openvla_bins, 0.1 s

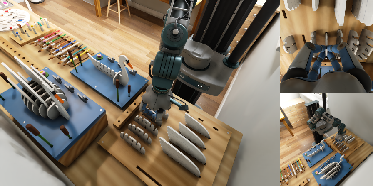R 57 81 643, -7 60 80, -99 9 -15, 8, tips 0 -13 156, 13 0 156, 0 14 155, -14 0 155. Base. Camera 1491, 7 -60 -80

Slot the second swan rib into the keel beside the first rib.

129 118 119 128 128 128 0 128 127 129 128 128 128 128 128 128 128 128 128 128 128 128
